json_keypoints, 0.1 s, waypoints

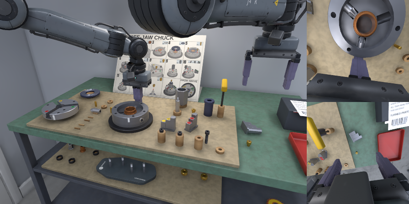R 300 -400 186, 0 0 -100, 0 -100 0, 94. L 333 9 51, 0 0 -100, -2 100 0, 0. Base. Camera -302 -285 382, 85 31 -43, 33 -94 -2
{"right": {"points": [299.7, -400.2, 306.0, 299.7, -343.2, 186.0, 299.7, -457.2, 186.0]}, "left": {"points": [332.6, 9.4, 171.3, 332.4, 19.2, 51.3, 332.8, -0.8, 51.3]}, "base": [0.0, 0.0, 0.000]}

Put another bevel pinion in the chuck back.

{"right": {"points": [299.6, -400.3, 306.1, 299.6, -343.3, 186.1, 299.6, -457.3, 186.1]}, "left": {"points": [337.9, 9.4, 183.8, 337.8, 19.5, 63.9, 338.0, -0.5, 63.8]}, "base": [0.7, 0.4, 0.000]}
